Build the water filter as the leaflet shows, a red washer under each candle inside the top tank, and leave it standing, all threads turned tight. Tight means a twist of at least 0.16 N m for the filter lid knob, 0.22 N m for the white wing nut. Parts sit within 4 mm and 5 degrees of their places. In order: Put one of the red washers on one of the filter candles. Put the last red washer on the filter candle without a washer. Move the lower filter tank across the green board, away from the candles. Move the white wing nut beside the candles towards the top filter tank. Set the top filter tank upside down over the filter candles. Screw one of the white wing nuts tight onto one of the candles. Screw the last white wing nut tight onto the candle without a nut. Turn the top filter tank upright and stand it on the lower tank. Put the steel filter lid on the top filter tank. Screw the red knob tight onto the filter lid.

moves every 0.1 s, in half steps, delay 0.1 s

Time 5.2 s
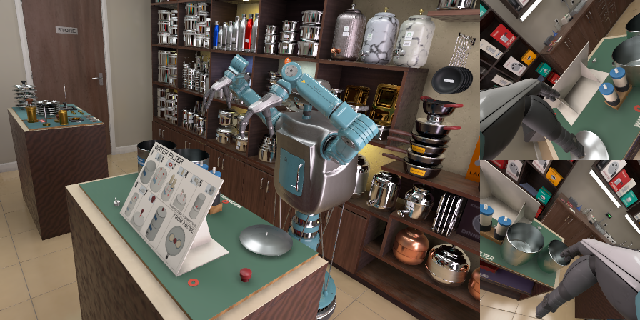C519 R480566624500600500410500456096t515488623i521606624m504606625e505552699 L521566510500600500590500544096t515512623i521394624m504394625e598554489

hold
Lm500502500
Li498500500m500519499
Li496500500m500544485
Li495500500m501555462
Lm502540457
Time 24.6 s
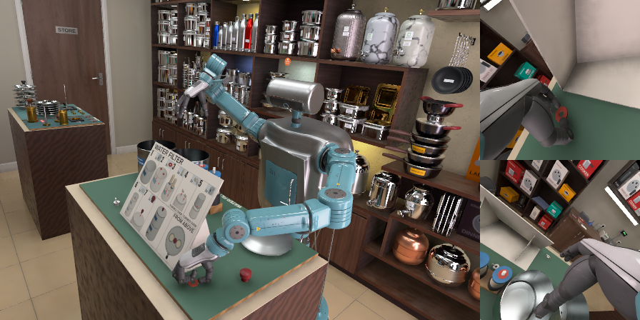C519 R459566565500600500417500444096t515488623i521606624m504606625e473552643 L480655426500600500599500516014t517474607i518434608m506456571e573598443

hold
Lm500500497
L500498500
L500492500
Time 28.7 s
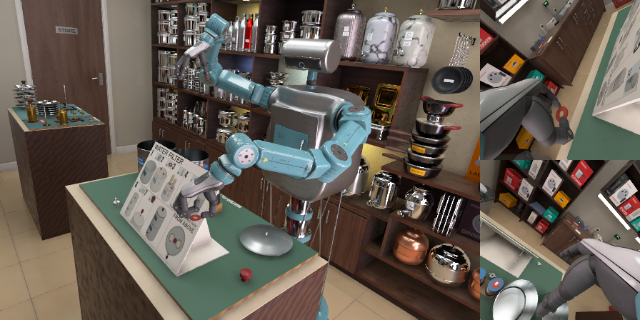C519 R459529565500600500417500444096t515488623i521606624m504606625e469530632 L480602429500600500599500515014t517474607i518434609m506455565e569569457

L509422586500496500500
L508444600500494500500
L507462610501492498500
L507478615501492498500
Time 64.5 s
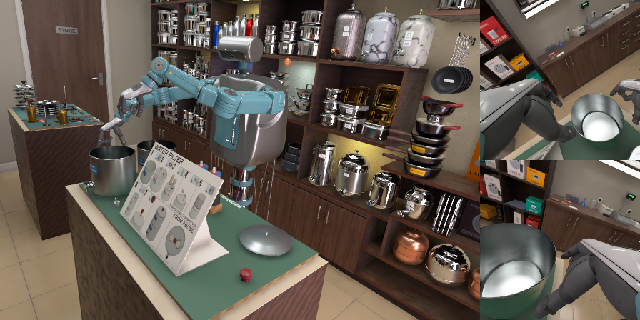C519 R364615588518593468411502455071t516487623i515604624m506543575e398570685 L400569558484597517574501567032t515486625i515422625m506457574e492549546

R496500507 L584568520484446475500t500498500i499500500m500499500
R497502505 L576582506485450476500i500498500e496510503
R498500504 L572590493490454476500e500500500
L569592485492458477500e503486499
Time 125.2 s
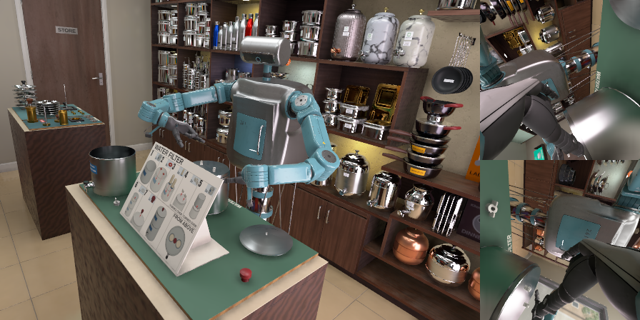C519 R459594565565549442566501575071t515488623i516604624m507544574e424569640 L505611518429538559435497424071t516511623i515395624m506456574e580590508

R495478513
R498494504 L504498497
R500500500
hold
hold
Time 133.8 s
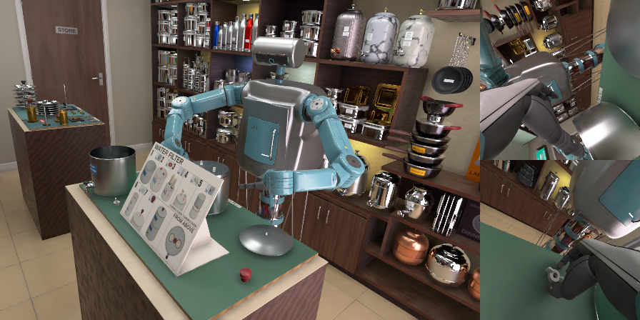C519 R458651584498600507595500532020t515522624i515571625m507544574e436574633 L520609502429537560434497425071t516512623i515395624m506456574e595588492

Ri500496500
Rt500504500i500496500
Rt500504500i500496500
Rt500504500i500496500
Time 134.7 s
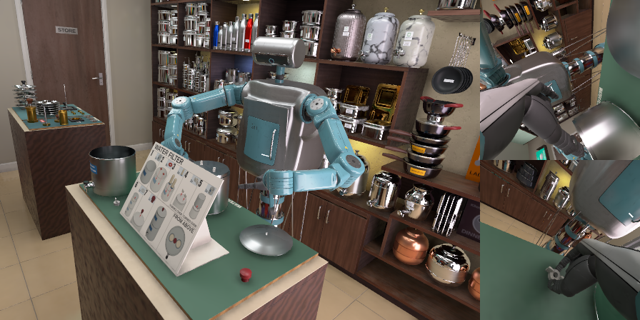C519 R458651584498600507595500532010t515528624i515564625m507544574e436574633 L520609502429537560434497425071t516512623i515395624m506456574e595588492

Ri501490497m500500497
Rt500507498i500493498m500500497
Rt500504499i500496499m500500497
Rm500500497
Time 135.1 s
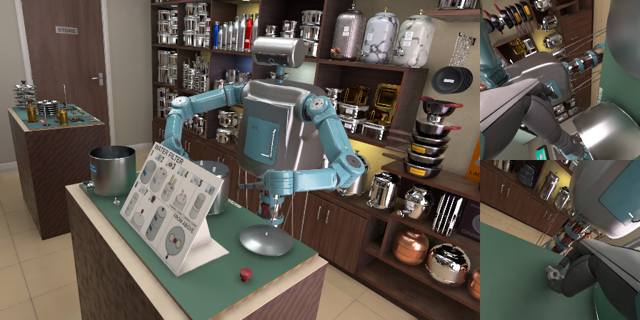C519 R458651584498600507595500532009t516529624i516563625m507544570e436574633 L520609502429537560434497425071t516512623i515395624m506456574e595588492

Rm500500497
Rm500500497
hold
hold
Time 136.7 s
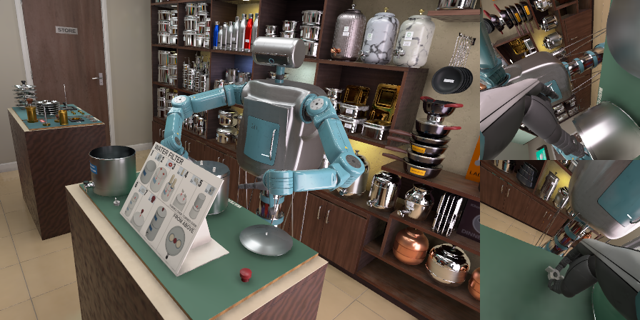C519 R458648584498600507595500532010t515529624i515563625m507544565e436573633 L520609502429537560434497425071t516512623i515395624m506456574e595588492

R514454503500482500500
R526442507500466500500
R531434501500446500500
R530430491502430501500i501495499
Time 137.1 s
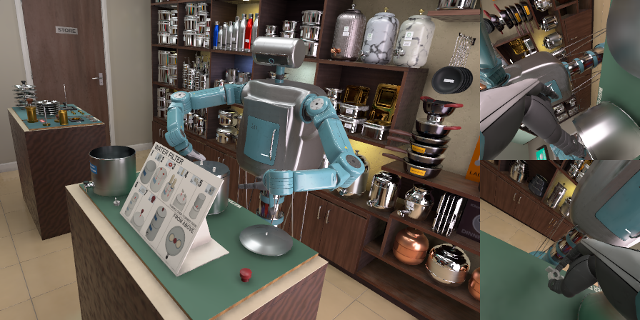C519 R461638585496600506587500548010t515529624i515563625m507544565e435567632 L520609502429537560434497425071t516512623i515395624m506456574e595588492

R526428480502424501500t500506499i501494499m500501499
R524430472503424499500t500508499i501492498m500501498
R522432467501424498500t500506499i500493498e529430425
R519432460500424500500t500504499i500496499e540396420
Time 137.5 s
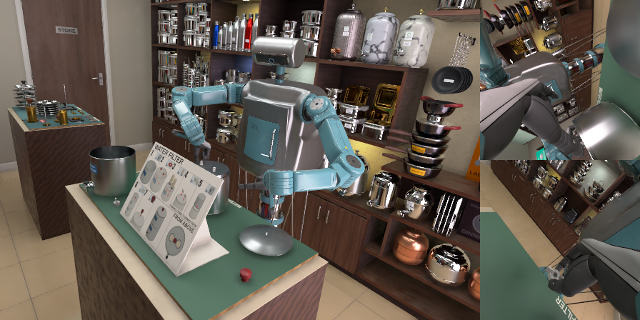C519 R467623580494600504549500587010t515529624i516563625m507545564e437560620 L520609502429537560434497425071t516512623i515395624m506456574e595588492

R515432454500424500500t501505499i501495499m500500501e549400424
R517436448500424500500t501507498i501494498e548432439
R513438441500424500500t501505499i501495499m499500500e556438446
R508440434500422500500i501496499e553450451
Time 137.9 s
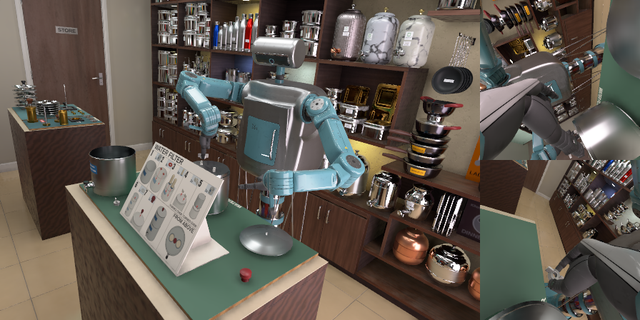C519 R470609570493600500494500600010t515529624i515563625m507545564e447541605 L520609502429537560434497425071t516512623i515395624m506456574e595588492

R507446422500422500500e551468455
R505458414500428500500i500495499m500500501e540494463
R501482421499450502500t500506498i500493498e528524465
R499508438499474502500t501508498i501492497m501500500e519544472
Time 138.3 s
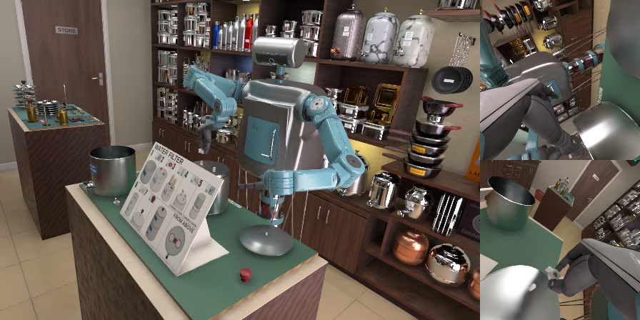C519 R472598553494600496444500583010t515529624i515564625m506545564e457534595 L520609502429537560434497425071t516512623i515395624m506456574e595588492

R497514467498490499500t501509498i502491497m500500499e509534482
R499508488t501510497i502490497e502510496
Rt501509498i501492498m500500499e499498502
R501502503499500502500t500505499i500496499
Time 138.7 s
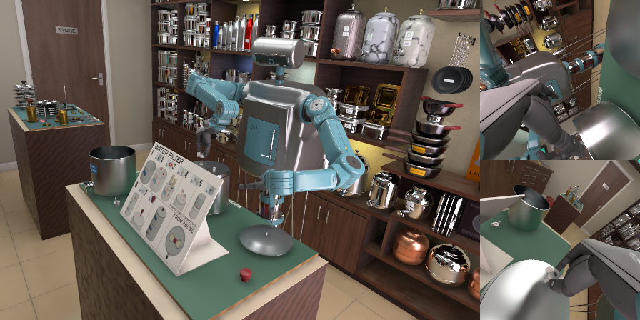C519 R471600547495600496438500579009t515530624i516563625m506545563e460540591 L520609502429537560434497425071t516512623i515395624m506456574e595588492

Rt500503499
Rm500500501
Rm500500502
Rt501505499
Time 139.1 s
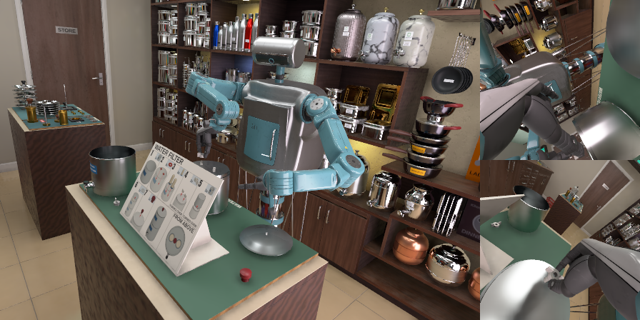C519 R471601547494600495438500579010t515529624i515563625m507545563e460540591 L520609502429537560434497425071t516512623i515395624m506456574e595588492

hold
hold
hold
hold
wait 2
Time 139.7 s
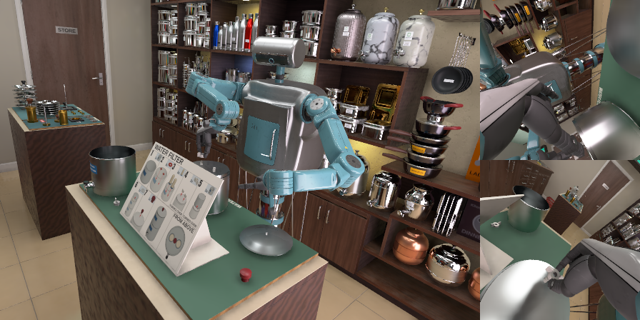C519 R471600547494600495438500579010t516529624i515563625m507545565e460540591 L520609502429537560434497425071t516512623i515395624m506456574e595588492

R498510499
R497520501
R499522502
R499516502
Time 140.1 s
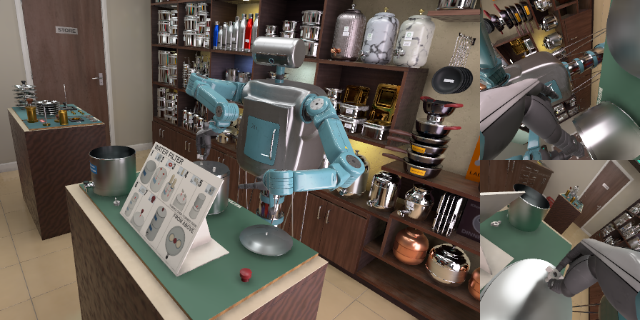C519 R471603547494600496438500579010t516529624i515563625m507545565e460541591 L520609502429537560434497425071t516512623i515395624m506456574e595588492

R500512500
R500510500e495520502
R500506500e495518502
Re496508503
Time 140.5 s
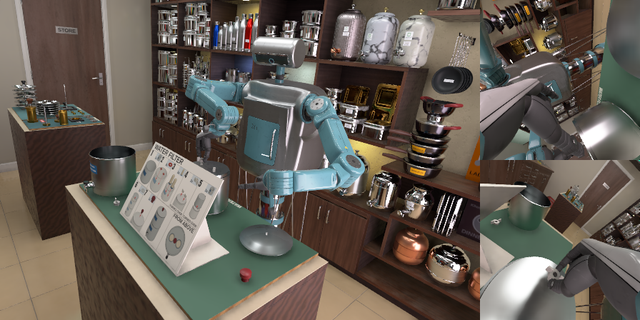C519 R471606547494600495438500579010t516529624i515563625m507545565e459543591 L520609502429537560434497425071t516512623i515395624m506456574e595588492

hold
R500500500
Rt499505499
hold
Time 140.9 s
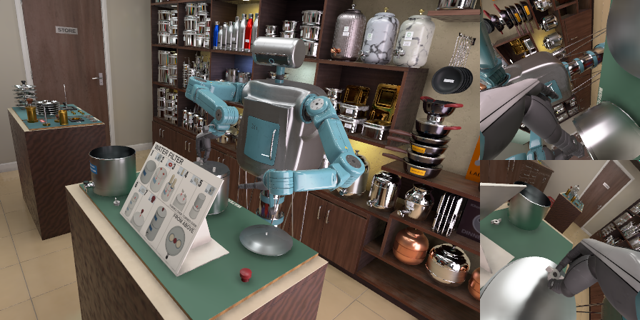C519 R471606547494600495438500579010t516529624i515563625m507545565e459544591 L520609502429537560434497425071t516512623i515395624m506456574e595588492

hold
hold
R500504500
R500508500
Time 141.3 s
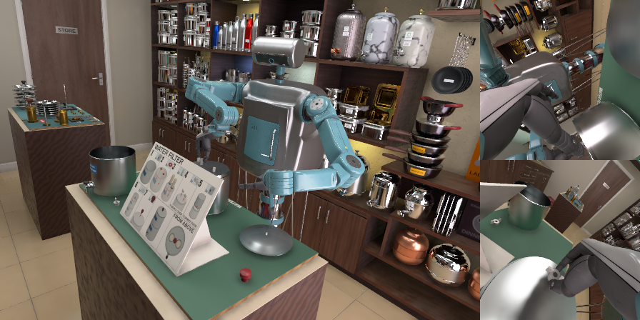C519 R471606547494600495438500579010t514529624i515563625m507545565e459544591 L520609502429537560434497425071t516512623i515395624m506456574e595588492

R500510500
R500508500
hold
R500502500
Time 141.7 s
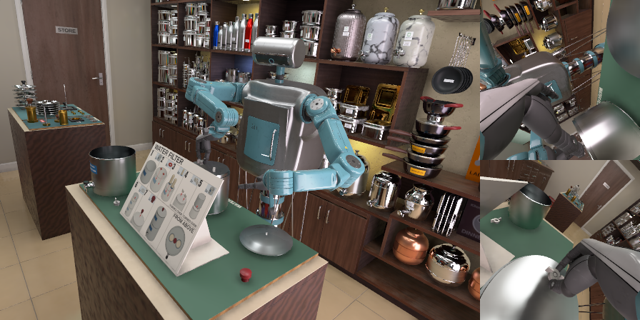C519 R471608547494600495438500579010t514529624i515563625m507545565e459545591 L520609502429537560434497425071t516512623i515395624m506456574e595588492

hold
hold
hold
hold
Rt502505499
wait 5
R497500501502500496500t500503499i500497499
R496500500503498495500t500501500i500499500
R500500500505492496500t500499500i500501500
R505500498505486496500t500499500i500502500
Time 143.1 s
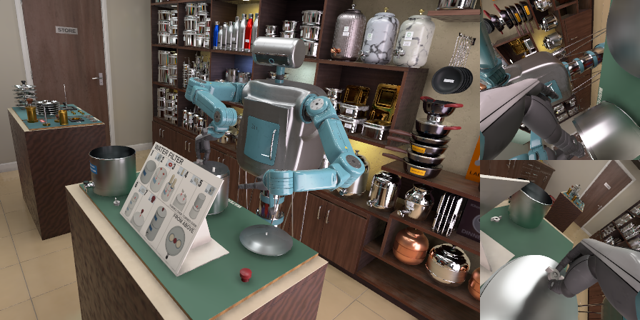C519 R471608547496600497437500578011t515528624i515563625m507545565e459545591 L520609502429537560434497425071t516512623i515395624m506456574e595588492

R512500499505474496500t500498500i500502500
R516500504505462496500t500497500i500503500
R520500506504456497500t500494500i500507500m500500502e492504507
R523500508501454498500t500489500i500513500m500499505e489510508
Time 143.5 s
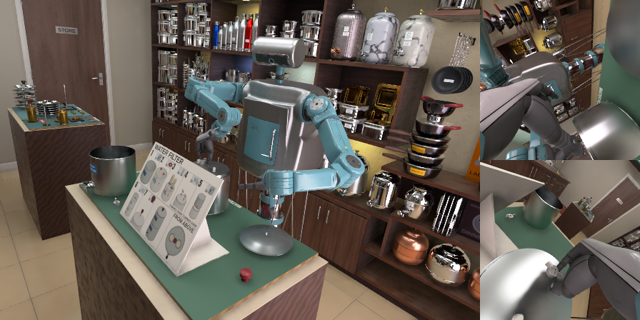C519 R473608548500600500422500562015t515526624i515567625m507545565e459544591 L520609502429537560434497425071t516512623i515395624m506456574e595588492

R526500507500454500500t500484500i500516500m500499507
R526500507500454500500t500484500i500515500
R527500505500456500500m500500504
R527500501500458500500
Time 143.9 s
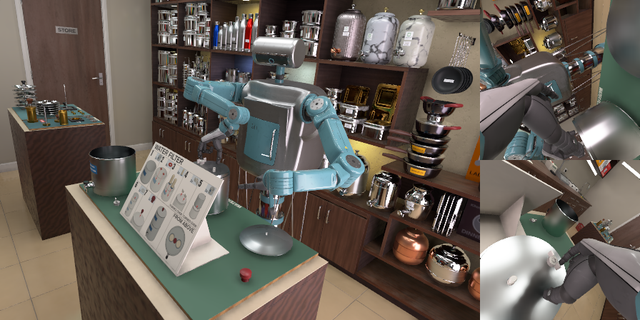C519 R479608549500600500406500533041t515509624i515585625m507544572e457545593 L520609502429537560434497425071t516512623i515395624m506456574e595588492

R525500495500464500500
R523500492500470500500e501506498
R520500488500478500500e503520495
R515500485501484498500i500499501e503520495
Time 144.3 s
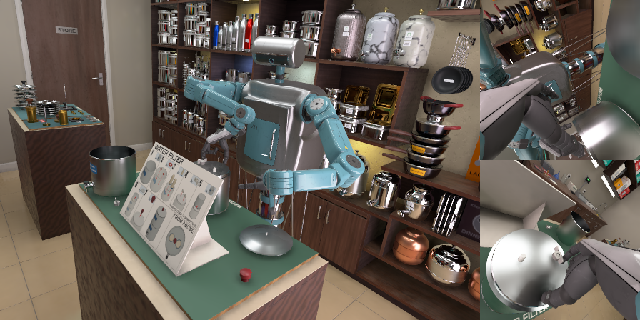C519 R484608548499600500400499508046t515505624i514590625m507544574e457544593 L520609502429537560434497425071t516512623i515395624m506456574e595588492

Ri501498501
Ri502497501
Ri503496501m500500501
hold
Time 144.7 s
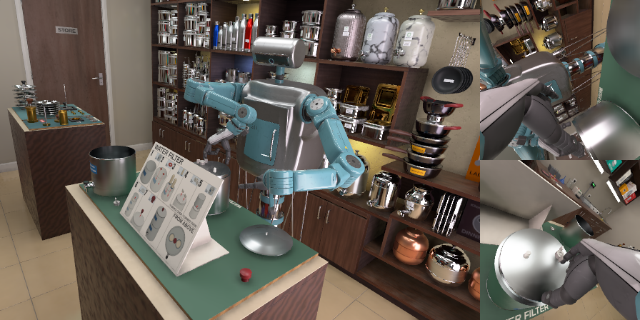C519 R485607547500600501400500503047t515505624i513590625m507544574e457546592 L520609502429537560434497425071t516512623i515395624m506456574e595588492

Ri504496501
hold
Ri504497500
R500502496
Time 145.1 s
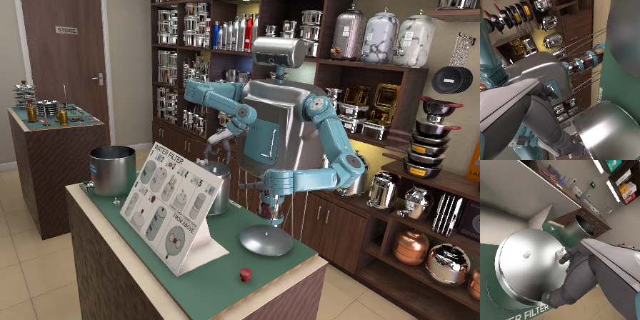C519 R485607547500600501400500504046t515505624i514588626m507544574e458546592 L520609502429537560434497425071t516512623i515395624m506456574e595588492

R500502487i503498500
R500502475
R493502471i501501500
R482500474
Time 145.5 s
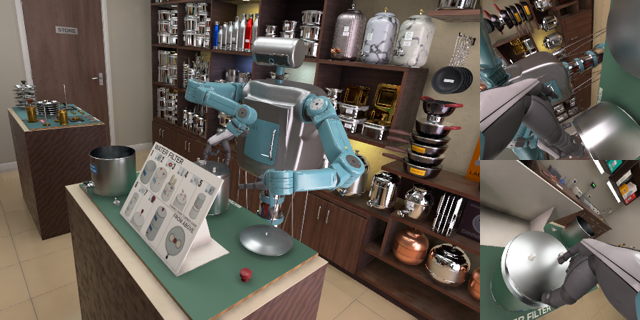C519 R485607544500600501400500503045t515505624i517586626m507544574e459546591 L520609502429537560434497425071t516512623i515395624m506456574e595588492

R470500484i500502500
R464502495
R467502507i499503500e482490517
R470500518i499504500e479476523
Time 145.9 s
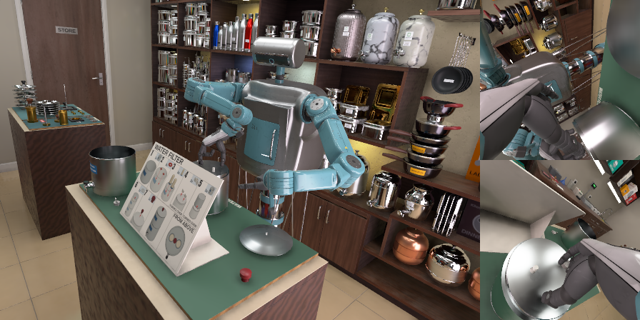C519 R480608541500600500400500503044t515505624i517584626m507544574e458546592 L520609502429537560434497425071t516512623i515395624m506456574e595588492

R478500529i499506499e484464521
R487502534i499506499e487462520
R499502536500500500500e492470514
R512500533i498504500e496486507
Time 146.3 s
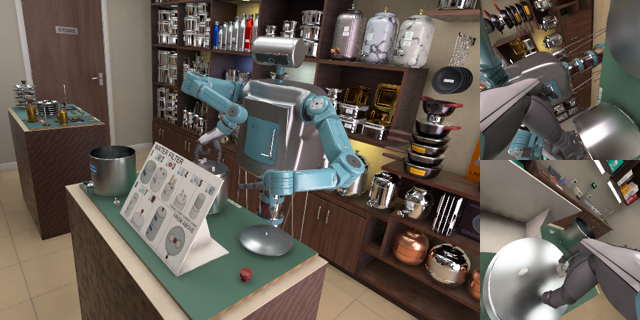C519 R476608547500600500400500503046t515505624i517588625m507544574e455539596 L520609502429537560434497425071t516512623i515395624m506456574e595587492

R523500526e501492498
R529500518e511492492
R535500507i498497500e520490484
R534500495i498495500e520504479
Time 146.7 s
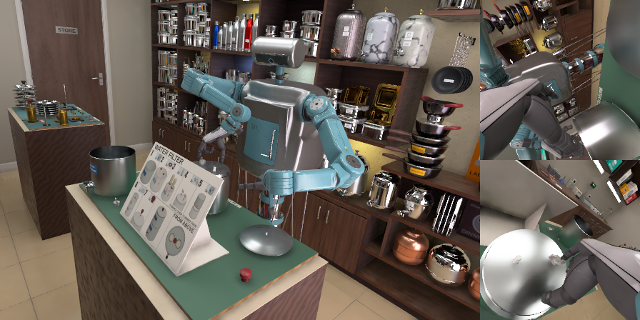C519 R481608551500600500400500503049t515505624i515594625m507544574e455537596 L520609502429537560434497425071t516512623i515395624m506456574e595588492

R531500485i499494500e516528479
R523500474i500493500e513538480
R513500466i501492501e511536483
R504500463i502492501e509530487
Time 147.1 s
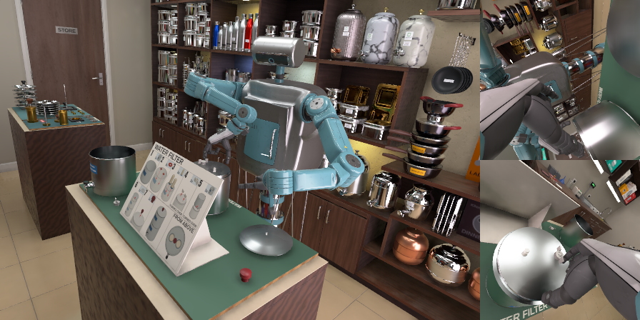C519 R486608548500600500400500503048t515505624i512592624m507544574e458540592 L520609502429538560434497425071t516512623i515395624m506456574e595587492

R491500466i503493501e504526493
R479500471e498518499
R470500480i503499500
R466500491i502501500
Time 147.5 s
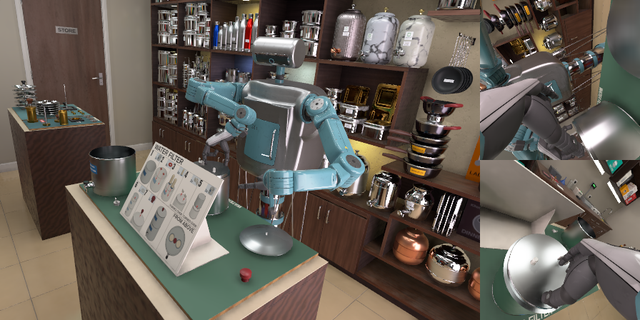C519 R484607542500600500400500503043t515505624i514583625m507544574e459546591 L520609502429537560434497425071t516512623i515395624m506456574e595588492

R466502505i502504500e482488517
R469502515i501505500e479476523
R475502525i500508500e485468519
R482502534i499510500e488466518
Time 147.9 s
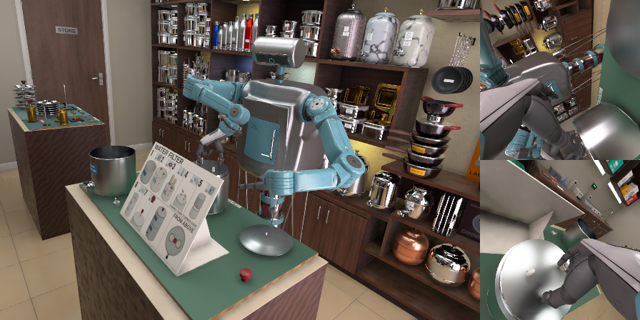C519 R478607543500600500400500502042t515505624i517581625m507544574e456543594 L521609502429537560434497425071t516512623i515395624m506456574e595588492

R495502538i498510500e492470514
R508500536i498507500
R521500529
R530500520i497500499e503508495
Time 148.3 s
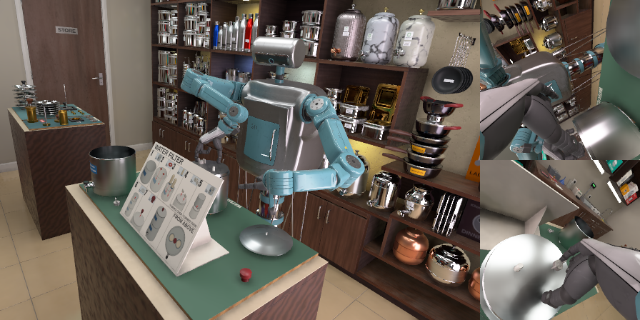C519 R477608549500600500400500502048t515505624i517593626m507544574e454537597 L520609502429537560434497425071t516512623i515395624m506456574e595588492

R534500509i497498499e510520485
R534500495i498496500e518514480
R531500485i499494501e521514477
R527500476i500491501e518528478
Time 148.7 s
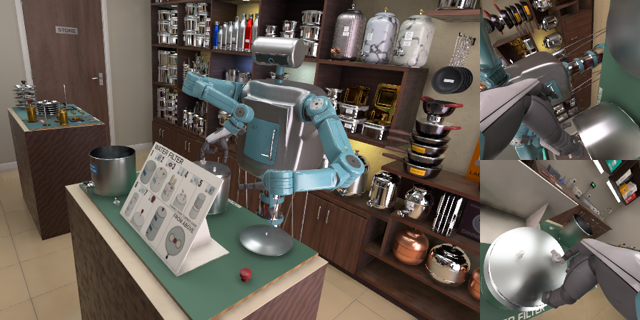C519 R484608551500600500400500503049t515505624i514596624m507544574e456540595 L520609502429537560434497425071t516512623i515395624m506456574e595588492

R515500467i501490501e513524484
R504500463i502490501e514510487
R492500464i503492501e506512494
R480500469i503496501e498516499
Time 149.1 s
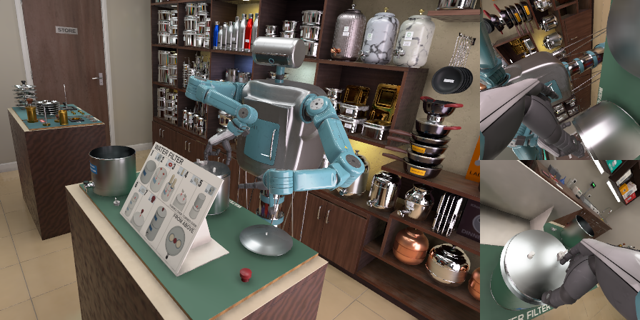C519 R486607545500600500400500503045t515505624i513586625m507544574e459543591 L520609502429537560434497425071t516512623i515395624m506456574e595588492

R472500481
R466500491i502501500
R465500502i502504500e482488517
R467502514i501506500e482472520
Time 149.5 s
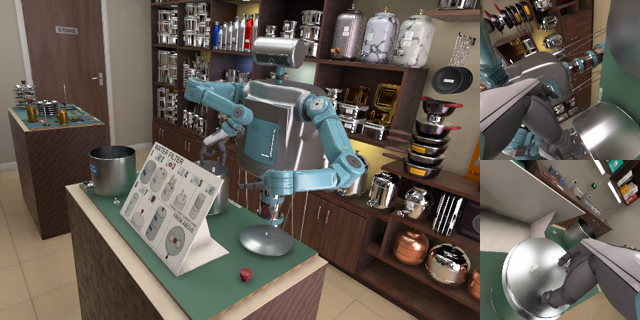C519 R480607541500600500400500503042t515505624i516581626m507544574e458545592 L520609502429537560434497425071t516512623i515395624m506456574e595588492

R475502525i500508499e484464521
R484500534i499509499e487462520
R495500536i499508499e489474517
R508500536i498506499e493486510
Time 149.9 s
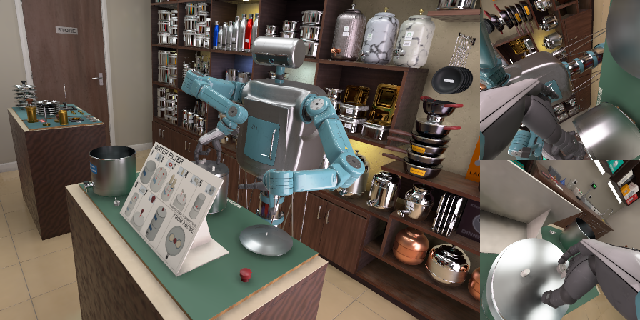C519 R476607546500600500400500502045t515505624i517588625m507544574e455539596 L520609502429537560434497425071t516512623i515395624m506456574e595588492

R520500531i498503500
R529500522i497500500
R533502511e512510486
R535502498i497496500e515520481
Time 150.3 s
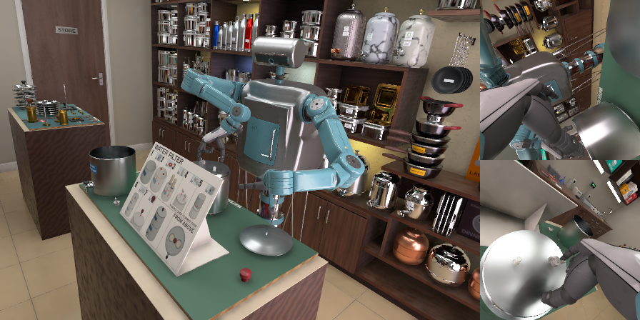C519 R480607551500600500400500503049t515505624i516594625m507544574e455537597 L520609502429537560434497425071t516512623i515395624m506456574e595588492

R532500487i498494501e515522481
R527500476i500492501e515528481
R517500468i501491501e518528480
R507502465i502491501e512524486
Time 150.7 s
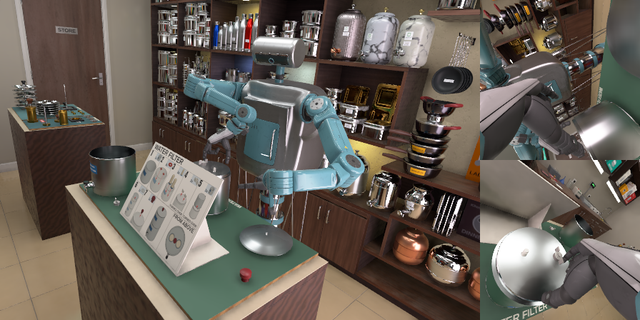C519 R486607548500600500400500503048t515505624i512593625m507544574e458542593 L520609502429537560434497425071t516512623i515395624m506456574e595588492

R494502465i504490501e506518492
R483500464
R475502475i504493501
R467500489i501501500e484506512
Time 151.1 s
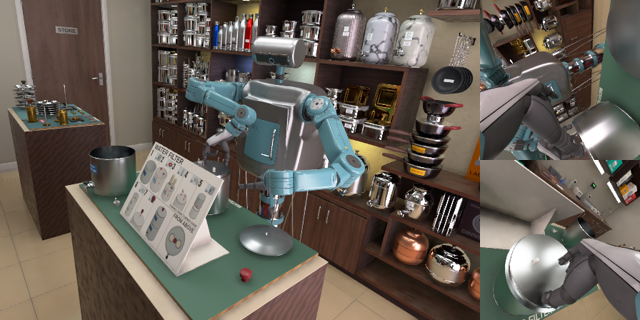C519 R484608542500600501400500503043t515505624i515583625m507544574e459545591 L521609502429537560434497425071t516512623i515395624m506456574e595588492

R467500503i501504500e480504516
R468500513i500507500e481484519
R474500523i500508500e482470522
R481502531i499510500e488464518
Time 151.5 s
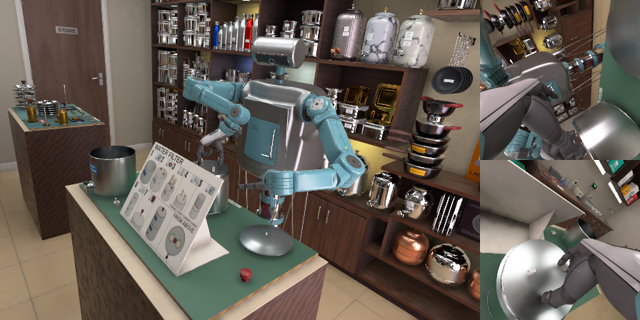C519 R478607542500600500400500502042t515505624i517580626m507544574e456544594 L521609502429537560434497425071t516512623i515395624m506456574e595588492

R489502537i498512499e492464516
R499502540i498514499e493472512
R503504533i497513499e496488507
R502502513i497506499
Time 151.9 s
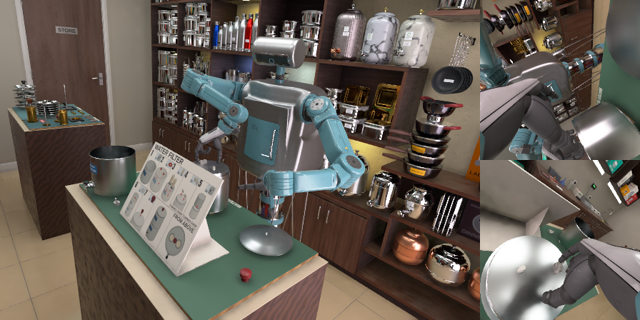C519 R477607548500600499400500502047t515505624i518591625m507544574e454537597 L520609502429537560434497425071t516512623i515395624m506456574e595588492

R497502494i496502499
R494502481i496500499
R495500484i498497500
Ri500495501
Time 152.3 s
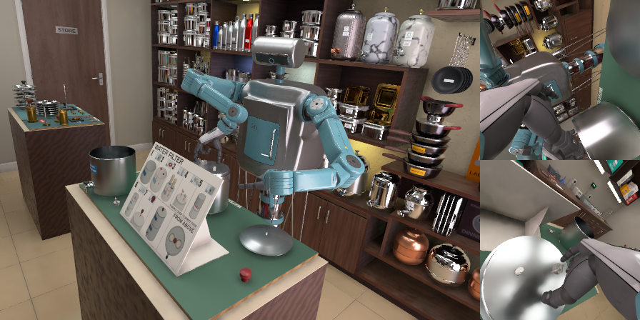C519 R476608547500600500400500503049t515505624i514594624m507544574e455537597 L520609502429537560434497425071t516512623i515395624m506456574e595588492

Ri501495501
R500500500
Ri501498500
hold
hold
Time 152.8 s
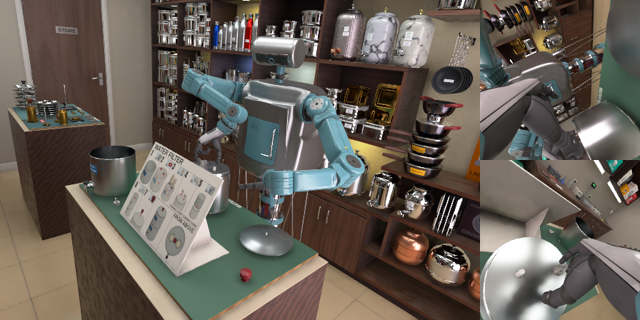C519 R476608546500600500400500503046t515505624i515588625m507544574e455537596 L520609502429537560434497425071t516512623i515395624m506456574e595588492

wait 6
R500492500
R500482500
R500476500
R500476500
hold
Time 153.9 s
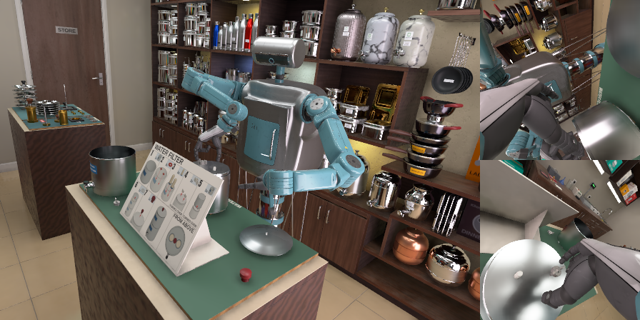C519 R476604546500600500400500503046t515505624i515588625m507544574e455535597 L520609502429537560434497425071t516512623i515395624m506456574e595588492

R500496500
hold
hold
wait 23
R498500499500546500500t500505500i500495500e519504481
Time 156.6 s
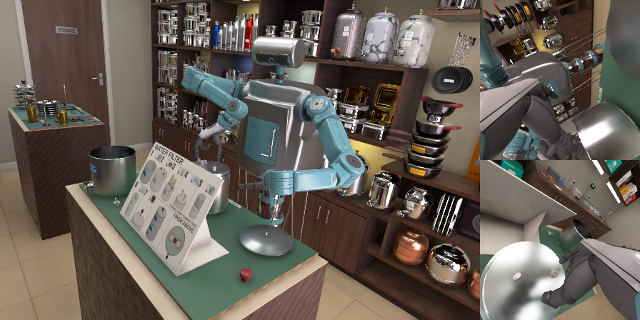C519 R476603546500600500400500503046t515505624i515588625m507544574e455535597 L520609502429537560434497425071t516512623i515395624m506456574e595588492

R494500499500590500500t500510500i500490500e525542466
R494500499500610500500t500513500i500487500
R493502501500610500500t500512500i500488500e530526469
R493502501500610500500t500509500i500495500e528506477
